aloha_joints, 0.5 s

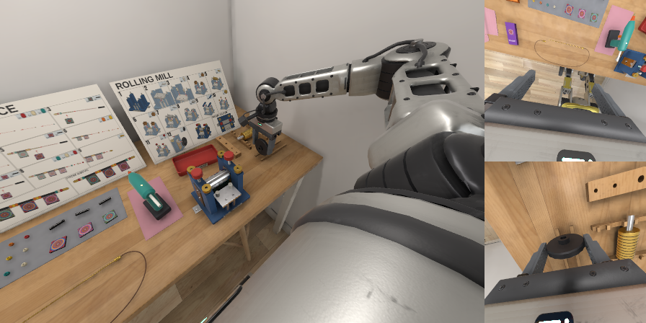R joints 106 73 -123 97 -87 71 -67, 414 -415 60, 0 0 -100, 100 0 0, 68. L joints 136 51 -102 111 -54 103 -119, 342 207 352, 0 0 -100, 0 -100 0, 110. Torso joints 390. Base. Head -40 46. Camera 102 -52 464, 53 -45 -72, -64 -77 0
[2.378, 0.895, -1.780, 1.941, -0.949, 1.789, -2.079, 1.00, 1.842, 1.266, -2.155, 1.690, -1.523, 1.238, -1.177, 0.62, 0.390, 0.000, 0.000, 0.000, -0.699, 0.804]

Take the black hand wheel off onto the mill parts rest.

[2.378, 0.895, -1.780, 1.941, -0.949, 1.789, -2.079, 1.00, 1.806, 1.256, -2.161, 1.677, -1.532, 1.196, -1.176, 0.53, 0.390, 0.000, 0.000, 0.000, -0.698, 0.804]
